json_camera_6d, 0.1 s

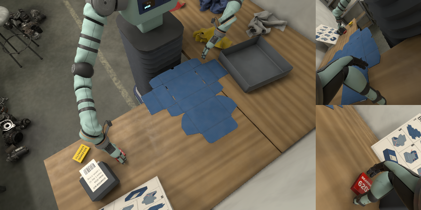R -186 238 850, 6 45 89, 70 61 -36, 64, tips 13 0 105, 18 77 105, 3 77 106. L 303 -322 1064, 9 33 94, 66 -73 19, 81, tips 13 10 103, 18 -89 104, 4 -90 105. Base. Camera 1710, -6 -45 -89
{"right": {"position": [-0.186, 0.238, 0.850], "rotation": [0.709, -0.649, 0.276, 0.703, 0.614, -0.360], "gripper": 0.064, "thumb": [0.013, 0.000, 0.105], "index": [0.018, 0.077, 0.105], "middle": [0.003, 0.077, 0.106]}, "left": {"position": [0.303, -0.322, 1.064], "rotation": [-0.745, -0.602, 0.286, 0.660, -0.725, 0.194], "gripper": 0.081, "thumb": [0.013, 0.010, 0.103], "index": [0.018, -0.089, 0.104], "middle": [0.004, -0.090, 0.105]}, "base": [0.000, 0.000, 0.000]}

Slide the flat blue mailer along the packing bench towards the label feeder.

{"right": {"position": [-0.187, 0.233, 0.839], "rotation": [0.709, -0.649, 0.276, 0.703, 0.614, -0.360], "gripper": 0.064, "thumb": [0.012, 0.001, 0.105], "index": [0.018, 0.078, 0.105], "middle": [0.003, 0.078, 0.105]}, "left": {"position": [0.303, -0.322, 1.065], "rotation": [-0.745, -0.602, 0.286, 0.661, -0.725, 0.195], "gripper": 0.081, "thumb": [0.013, 0.010, 0.103], "index": [0.018, -0.089, 0.104], "middle": [0.004, -0.089, 0.105]}, "base": [0.000, 0.000, 0.000]}
